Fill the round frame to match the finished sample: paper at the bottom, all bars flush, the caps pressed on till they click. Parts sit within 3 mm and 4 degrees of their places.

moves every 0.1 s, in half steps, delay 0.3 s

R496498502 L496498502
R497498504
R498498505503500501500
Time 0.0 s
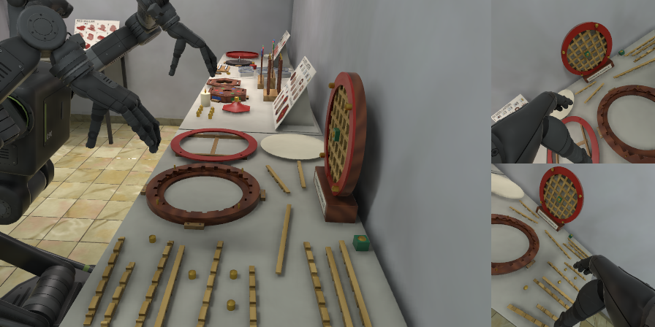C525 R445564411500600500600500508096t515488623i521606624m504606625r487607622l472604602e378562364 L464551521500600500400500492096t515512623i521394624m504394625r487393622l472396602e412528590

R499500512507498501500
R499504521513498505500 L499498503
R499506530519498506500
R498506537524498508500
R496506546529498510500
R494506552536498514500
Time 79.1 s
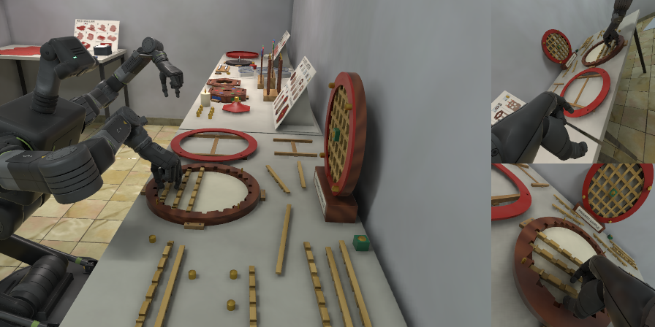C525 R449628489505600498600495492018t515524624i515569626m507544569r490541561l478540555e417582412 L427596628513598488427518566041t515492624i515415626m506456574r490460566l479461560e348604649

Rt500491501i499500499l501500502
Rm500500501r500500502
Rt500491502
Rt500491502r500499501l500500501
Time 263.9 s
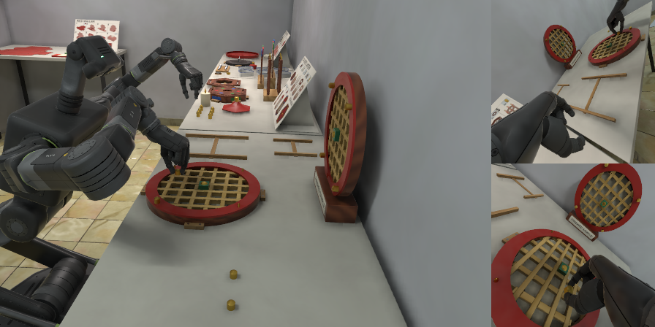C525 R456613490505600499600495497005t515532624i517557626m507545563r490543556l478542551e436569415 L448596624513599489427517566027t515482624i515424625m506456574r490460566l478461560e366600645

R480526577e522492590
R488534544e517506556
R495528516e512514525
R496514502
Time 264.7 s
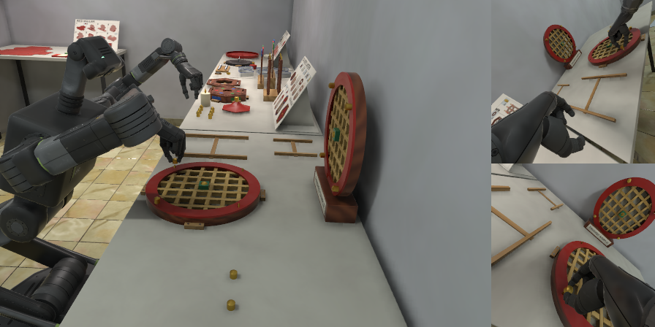C525 R449619515505600499600495497005t517532624i517557626m507545563r490543556l478542551e442563441 L448596623513599489427517566027t515482624i515424625m506456574r490460566l478461560e366600645

R496500497
R493502495
R493504495
R496504495
R499508498
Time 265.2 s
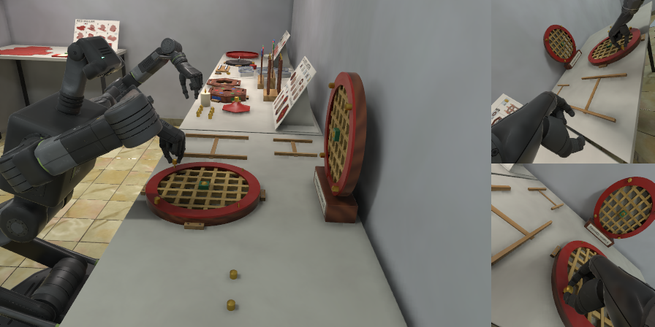C525 R449620515505600499600495497005t517532624i517557626m507545563r490543556l478542551e442563441 L448596624513599489427517566027t515482624i515424625m506456574r490460566l478461560e366600645

R497510499
R497510499
R497510499
hold
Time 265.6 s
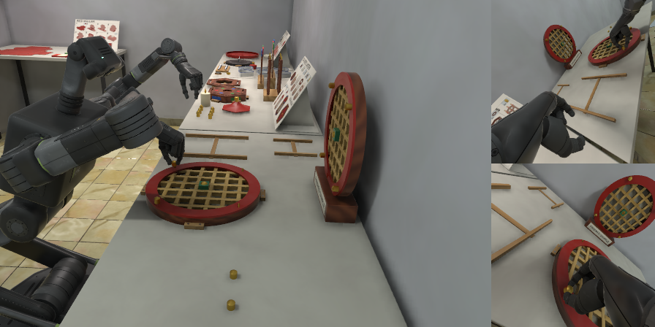C525 R449621515505600499600495497005t517532624i517557626m507545563r490543556l478542551e442564441 L448596624513599489427517566027t515482624i515424625m506456574r490460566l478461560e366600645

hold
R496500497
hold
hold
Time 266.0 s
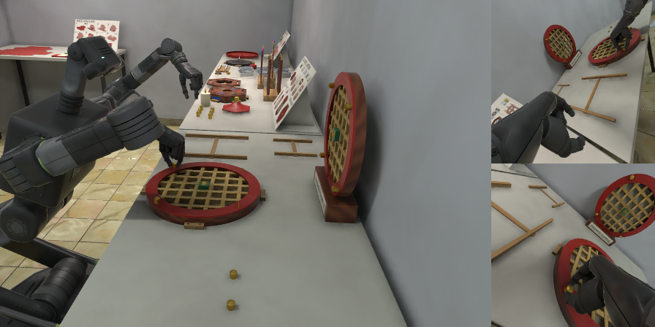C525 R449623515505600499600495497004t517533624i516558626m507545563r490543556l478542551e443564441 L448596624513599489427517566027t515482624i515424625m506456574r490460566l478461560e366600645

Rt500505499i500495499
Rt500499500i500499500
Ri500501500
Rt500498500i500501499
Rt500498500i500502499
Rt500497500i500502500
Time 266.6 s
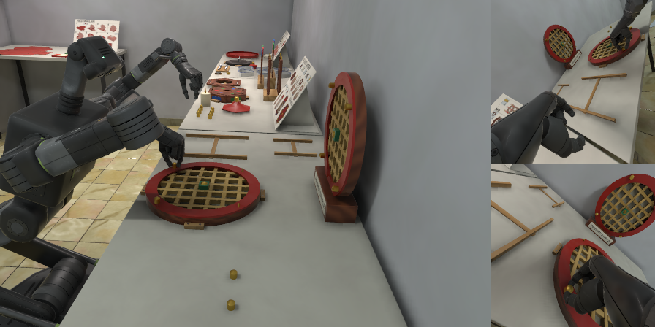C525 R449623515505600499600495497005t517532624i516559627m507545563r490543556l478542551e443564441 L448596624513599489427517566027t515482624i515424625m506456574r490460566l478461560e366600645

Rt499496500i499507500m500498503r500500503l501498502
Ri499505500m500498505r500499504l500499503
Rt499499500m500499508r500498507l501498506
Rt499501500l500499504
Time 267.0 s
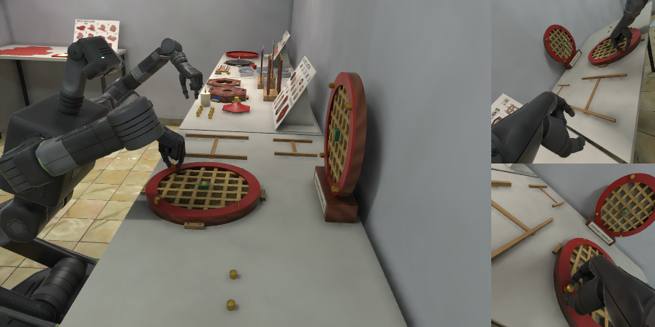C525 R449623515505600499600495497009t517529624i516561626m507545563r490543556l478542551e443564441 L448596624513599489427517566027t515482624i515424625m506456574r490460566l478461560e366600645

Rm499500504r500500504
Rm499500502r500500502l500500502
R499496498m500500502r500500502
R499494498m500500502
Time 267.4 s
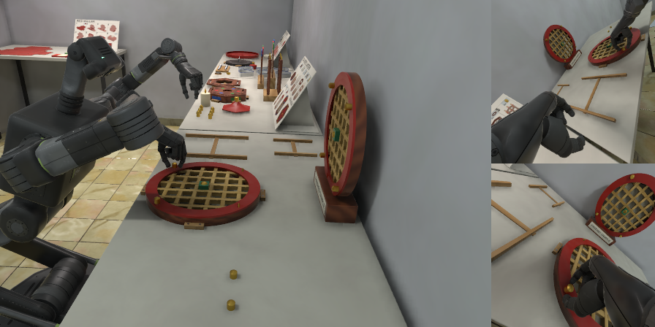C525 R449623515505600499600495497012t516528624i515566626m507543571r490541563l478540557e443564441 L448596624513599489427517566027t515482624i515424625m506456574r490460566l478461560e366600645

R499486498r500500502l501500501
R497476499m500501501
R497472499l501500501
R497478499
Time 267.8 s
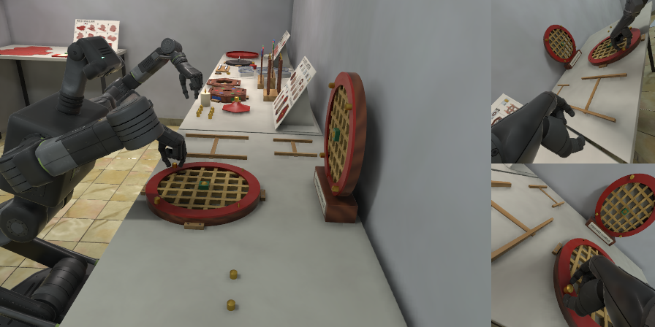C525 R449621515505600499600495497012t516528624i515566626m506543573r490541566l478540559e443564441 L448596624513599489427517566027t515482624i515424625m506456574r490460566l478461560e366600645

R499488498
R499494498r500499500
hold
hold
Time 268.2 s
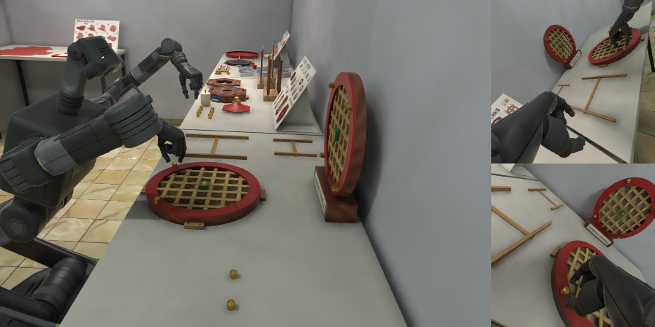C525 R449618515505600499600495497012t516528624i515566626m506544574r490541566l479540559e442562440 L448596624513599489427517566027t515482624i515424625m506456574r490460566l478461560e366600645

hold
Rt499505500i500494500
R499500498
Ri501493500
R497502499t500504500i501493500
R496502497t500504500i501493500
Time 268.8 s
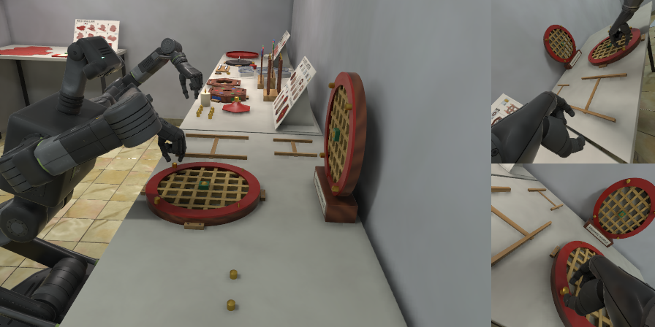C525 R449618515505600499600495497007t515531624i515562626m506544574r490540566l479540559e442562440 L448596624513599489427517566027t515482624i515424625m506456574r490460566l478461560e366600645

R496504497t500504500i500493499
R499506498t500505500i500494499
R499512498t500505500
R497514499t500505500i500498500
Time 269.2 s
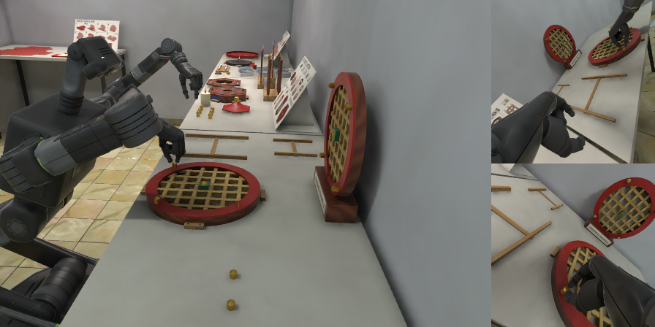C525 R449619515505600499600495497000t515536624i516553626m506544574r490540566l479540559e442563441 L448596624513599489427517566027t515482624i515424625m506456574r490460566l478461560e366600645

R496516497t500502499i500497499
R497516499t501506497i501493497m500500498r500501498l500500498
Ri501493497m500500497r500500497
R496516497m500500497r500500497l500500497
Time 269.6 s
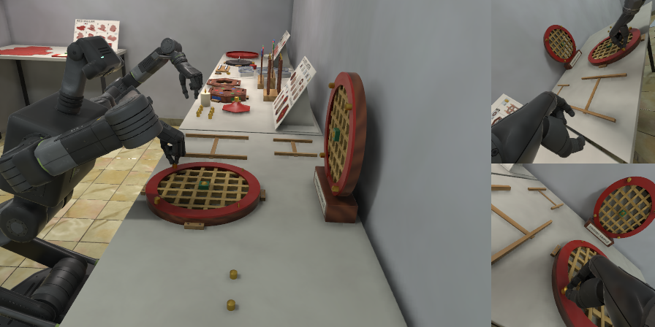C525 R449620515506600499600494496000t514539625i517551626m506544574r490540566l479540559e442563441 L448596624513598489427517566027t515482624i515424625m506456574r490460566l478461560e366600645

Rt501508498m500500497r500500497
Rm500500497r500500497l501501498
Rm500500497r500500497l501501498
hold
R496502495t500504499i500498500r500500499
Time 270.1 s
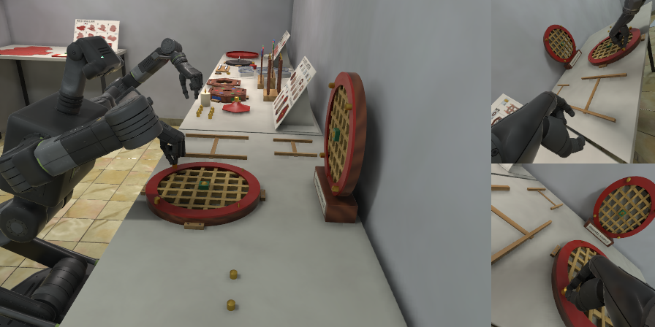C525 R449620515506600499600494496000t515537624i517548625m506544570r490540562l479540556e442564441 L448596624513599489427517566027t515482624i515424625m506456574r490460566l478461560e366600645

R498476487t500499500i500501500m500500502r500500501l500499501e489484487
R508460462m500500502
R522452422t500497500i499503501m500500502r500500502l500500502
R533466390t500492500i498511501m500500503r500500502l500500502
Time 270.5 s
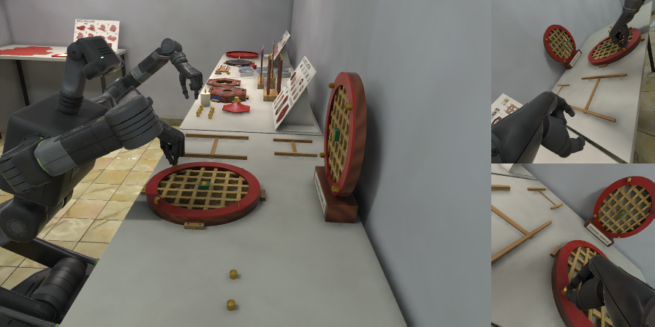C525 R449619515505600499600495497000t515537624i517550625m506544568r490540561l479540555e442563440 L448596624513599489427517566027t515482624i515424625m506456574r490460566l478461560e366600645

R540482373t500487500i498516501m500500504r500500502l500499502
R542494372t500484500i498520500r500500502l500499503e446536368
R542498372500500500500t500490500i499512500r500500502l500500502
R542498372t501496500i500506499r500500502l500500502
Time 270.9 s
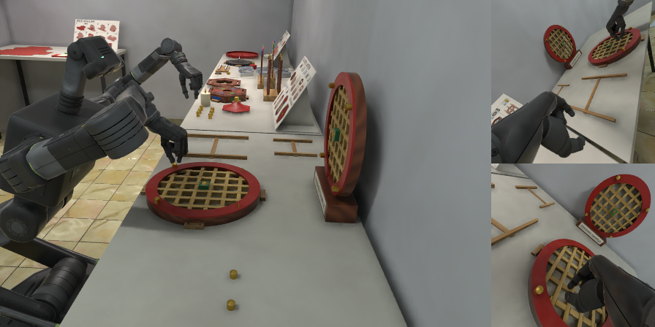C525 R455613497505600499600495497007t514530624i516558626m506544572r490540563l479540557e436565419 L448596623513598489427517566027t515482624i515424625m506456574r490460566l478461560e366600645

R541500371t500502500m500500501
R543500370e418550406
R541498371t500502500e416546419
R542498372e417540431
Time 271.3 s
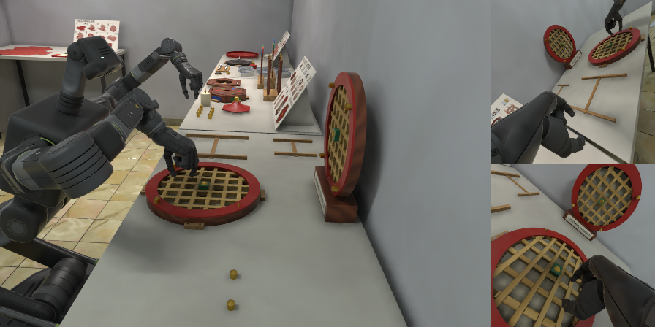C525 R465613470505600499600495497021t515521625i515571625m507544574r490540566l478539560e423574396 L448596624513598489427517566027t515482624i515424625m506456574r490460566l478461560e366600645

R541500371
R544500371
R543500370
R544500371502500499500
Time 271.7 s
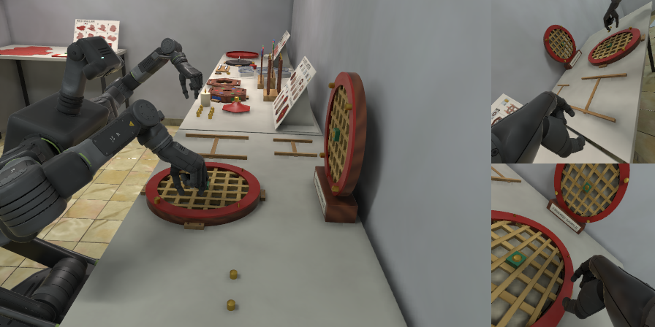C525 R474613446505600499600495497020t515523624i515571625m507544574r490540566l478539560e407582382 L448596624513598489427517566027t515482624i515424625m506456574r490460566l478461560e366600645

R542498372
R542498372e463514485
R541498371
R541498371
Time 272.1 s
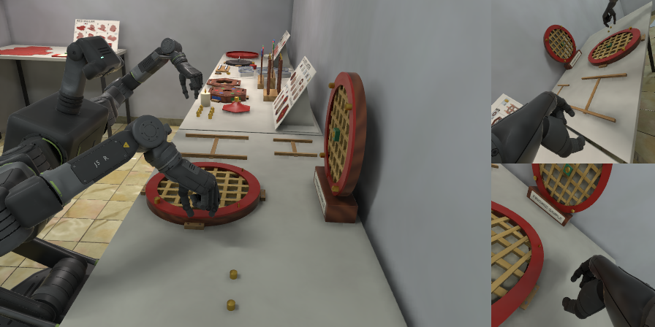C525 R483613421505600500600495497020t515523624i515571625m507544574r490540566l478539560e397589376 L448596624513599489427517566027t515482624i515424625m506456574r490460566l478461560e366600645

R542500372
R542504372
R541514375
R531532400
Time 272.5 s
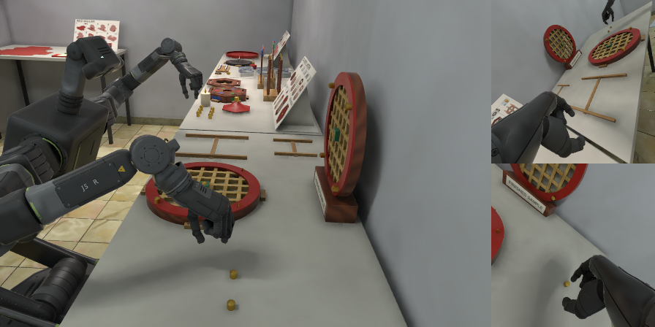C525 R492613397504600500600496497020t515523624i515571625m507544574r490540566l478539560e394591374 L448596623513599489427517566027t515482624i515424625m506456574r490460566l478461560e366600645

R519550435e504508500
R510550471
R502534490
R499516498
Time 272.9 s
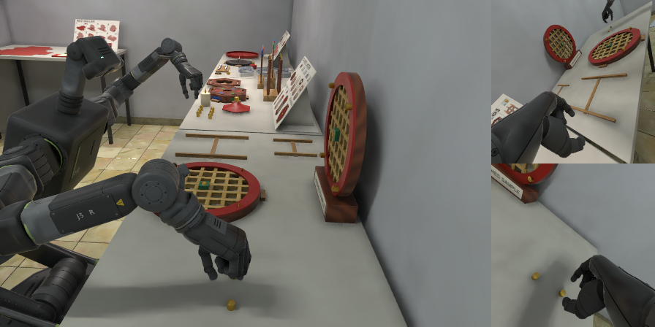C525 R497619380505600500600496497020t515523624i515571625m507544574r490540566l478539560e396592375 L448596623513599489427517566027t515482624i515424625m506456574r490460566l478461560e366600645

R498506501
R498500501
hold
R498498501
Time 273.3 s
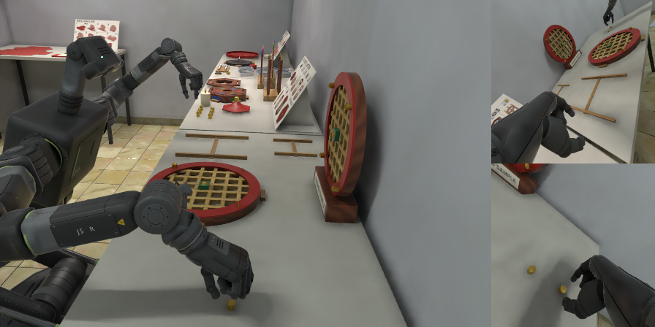C525 R498624379505600500600495497020t515523624i515571625m507544574r490540566l478539560e395593375 L448596623513599489427517566027t515482624i515424625m506456574r490460566l478461560e366599645

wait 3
R502510504t500503500i500498500
R504522507t500505500i500496500
R504530507t500505500
R502526504t500505500i500496500
R499516498t500505500i500496500
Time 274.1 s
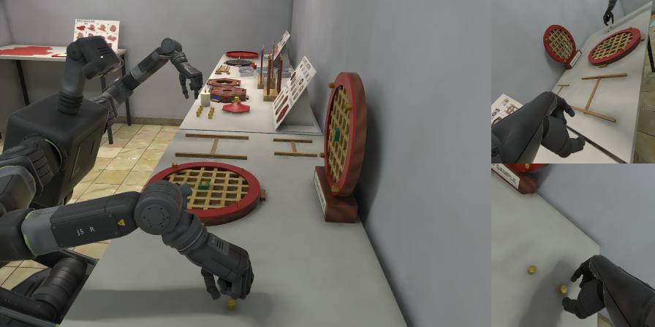C525 R498625379505600500600495497018t515524624i515570625m507544574r490540566l478539560e395594375 L448596623513599489427517566027t515482624i515424625m506456574r490460566l478461560e366599645

R497508499t500504500i500496500
R497502499t500504500i500496500
Rt500504500i500496500
Rt500505500i500496500
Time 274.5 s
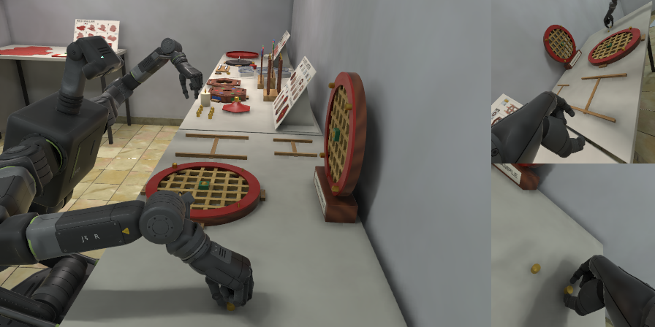C525 R499630380505600500600495497008t515531625i515565625m507544574r490540566l478539560e395595374 L448596623513599489427517566027t515482624i515424625m506456574r490460566l478461560e366599645

Rt500503500i500495500
Rt500504499i500497499m500500499
Rt501508497i501493497m500500497r500501498l501500498
Rt501510496i502491496r500500497
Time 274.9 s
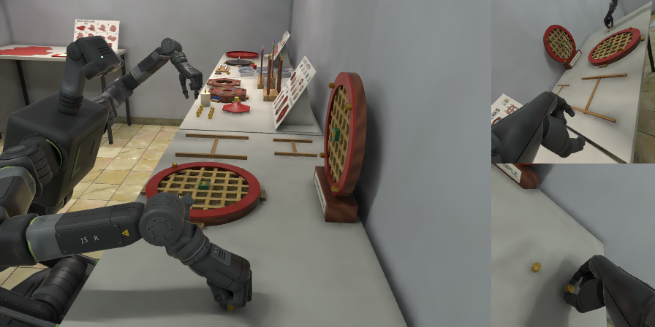C525 R499630380505600500600495497004t515534625i515562626m507544574r490540566l478539560e395595374 L448596623513599489427517566027t515482624i515424625m506456574r490460566l478461560e366599645

Rm500500497l501501497
Rt501510497i502490497m500500497r500500497
R498484501m500500497r500500497l501500497
R498460501i501491498m500500497r500500497l500500498
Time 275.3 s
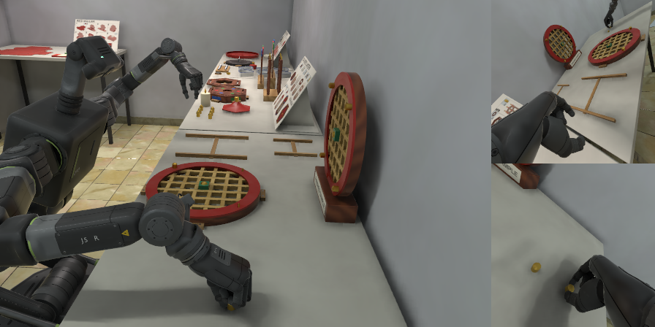C525 R499630380505600500600495497003t515535624i516561625m507544572r490540564l479539558e395595374 L448596623513599489427517566027t515482624i515424625m506456574r490460566l478461560e366599645

R500430509
R500408527m500500497r500500497l500500498
R501414557e521468510
R502444590
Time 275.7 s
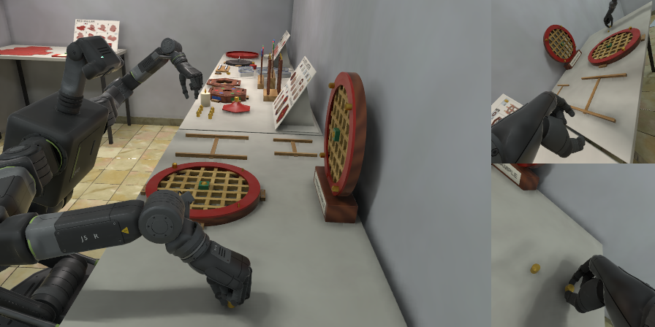C525 R499626380505600500600495497003t515535624i516561625m507544568r491540560l479540555e396594375 L448596623513599489427517566027t515482624i515424625m506456574r490460566l478461560e366599645

R504476612i501490497m500500497r499501498l500501498
R505492623
R505496624
R504498625m500501499r500502499l500501499e542482522
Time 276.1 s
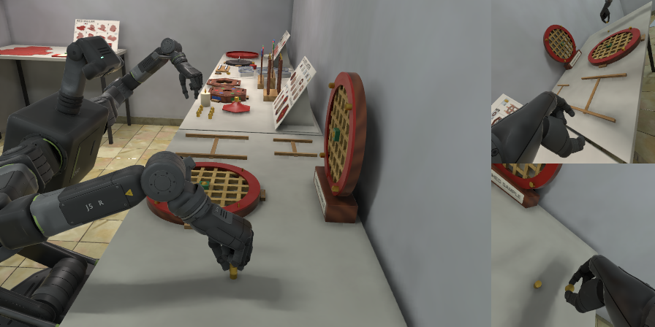C525 R499613392505600500600495497002t515535624i516561625m507544566r491540558l479540553e400589377 L448596623513599489427517566027t515482624i515424625m506456574r490460566l478461560e366600645

R504498625e546480526
R505498623e551480531
R505498624e559482538
R505500624e562476545
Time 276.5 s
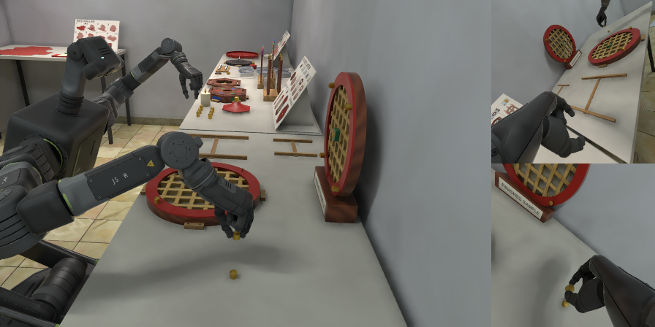C525 R500612416505600500600495497003t515535624i515561625m507545563r490542556l478541551e407586381 L448596623513599489427517566027t515482624i515424625m506456574r490460566l478461560e366600645

R504498625
R503502623
R503510606
R501530575
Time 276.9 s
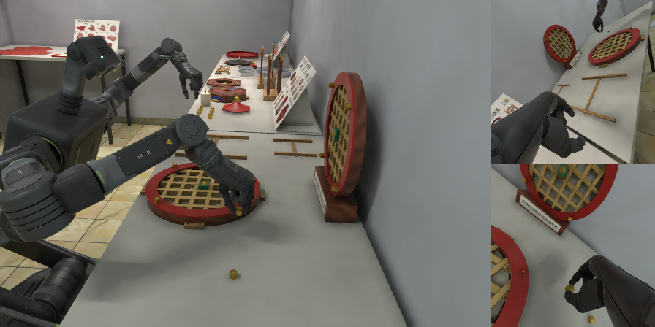C525 R501612440505600500600495497003t515535624i515561625m507545563r490542556l478541551e419582389 L448596624513599489427517566027t515482624i515424625m506456574r490460566l478461560e366600645

R500538540
R498530514
R499514503
hold
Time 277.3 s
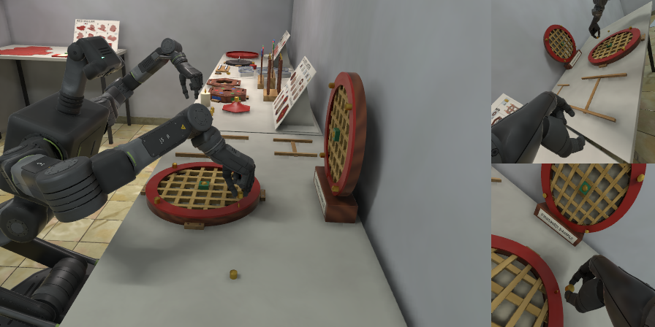C525 R501616459505600500600495497003t515535624i515561625m507545563r490542556l478541551e427582397 L448596624513599489427517566027t515482624i515424625m506456574r490460566l478461560e366600645

R499500498
hold
hold
R496498495
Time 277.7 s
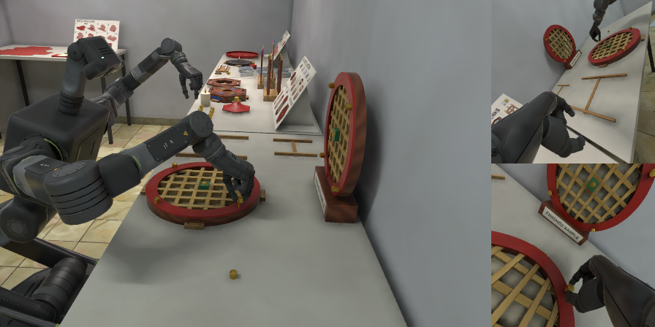C525 R502619460505600500600495497003t515535624i515561625m507545563r490542556l478541551e427583397 L448596624513599489427517566027t515482624i515424625m506456574r490460566l478461560e366600645

R493500495
R491502495
R494504496
R496506497e501498502
R497508499e502496504
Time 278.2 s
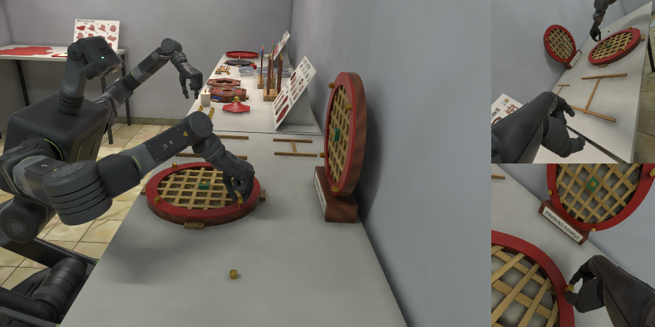C525 R501620459505600500600495497003t515535624i515561625m507545563r490542556l478541551e427583396 L448596624513599489427517566027t515482624i515424625m506456574r490460566l478461560e366600645

R497508499
R497510499
R499510498t500509498i502489497r500501500
R499504498
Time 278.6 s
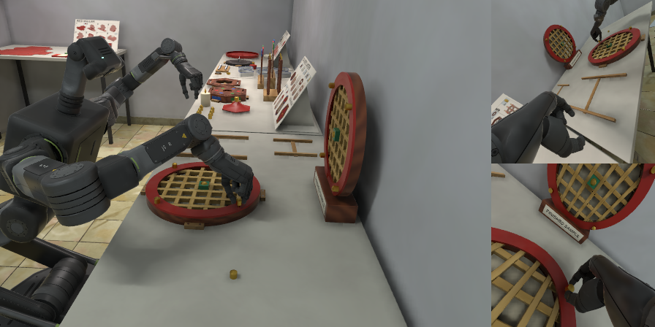C525 R501621459505600500600495497003t515535624i515561625m507545563r490542556l478541551e427583396 L448596624513599489427517566027t515482624i515424625m506456574r490460566l478461560e366600645

hold
hold
hold
Rt500505499i500495499
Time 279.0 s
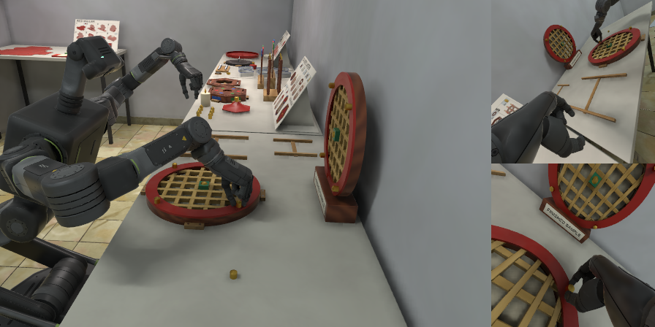C525 R501623459505600500600495497003t515535624i516560625m507545563r490543556l478541551e427583396 L448596624513599489427517566027t515482624i515424625m506456574r490460566l478461560e366600645

Rt501500500i499500500
Rt500499500i500501500
Rt500498500i500501500
Rt500498500i501502500
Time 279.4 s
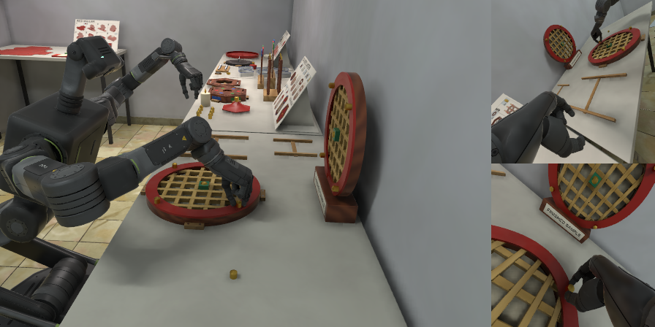C525 R501623459505600500600495497004t515534625i515561626m507545563r490543556l478541551e427583396 L448596624513599489427517566027t515482624i515424625m506456574r490460566l478461560e366600645

Rt500497500i500503500
Rt500493500i500504500m500498503r500498503l500500502
Rt500493500i499502500m500499504r500497504l500499503
R497498499t500493500m500499507r500499505l501498506
Rr500499503
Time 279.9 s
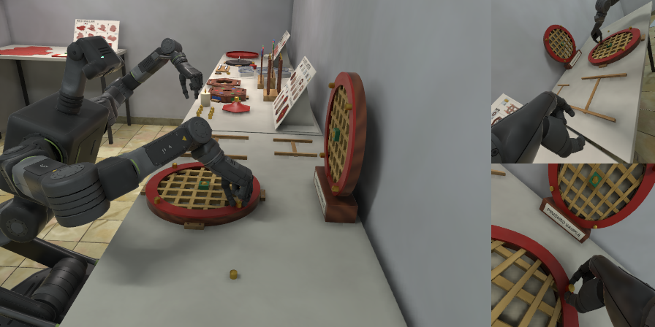C525 R501623459505600500600495497007t515532625i516564626m507545563r490543556l478541551e427583396 L448596624513599489427517566027t515482624i515424625m506456574r490460566l478461560e366600645

Rm499500503l500500503
Rm499500502r500500502l500500502
R499496498m500500502r500500502l500500502
R499494498t500500499m500500502l501499502
